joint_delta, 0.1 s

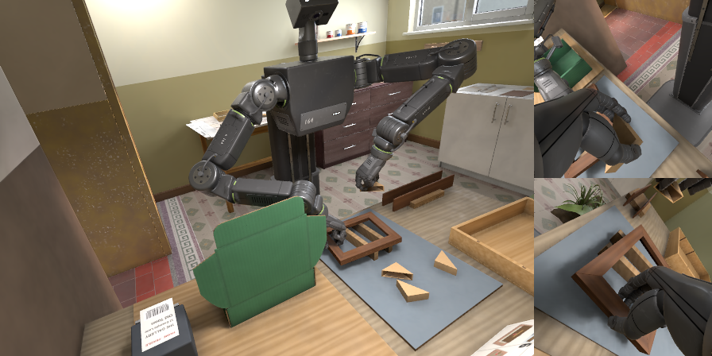R joints 9 52 -39 117 -120 59 134, 365 -173 871, 12 -12 -99, 11 99 -11, 18, tips 14 24 104, 19 55 105, 4 55 105, -9 36 47, -18 35 43. L joints 99 26 -126 123 96 -41 -12, 295 44 973, -12 34 -93, 23 92 30, 30, tips 13 -15 105, 20 -59 105, 5 -58 105, -8 -34 51, -18 -34 47. Torso joints 832. Base. Camera 909 -593 1442, -83 36 -43, 46 88 -13

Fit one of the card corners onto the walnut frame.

R511487494495502508492486t502525490i498486495m500488495r500500500l501499501 L436454475450482496453485t501496500i499502500m500501500r500500500l500500500 B500500500
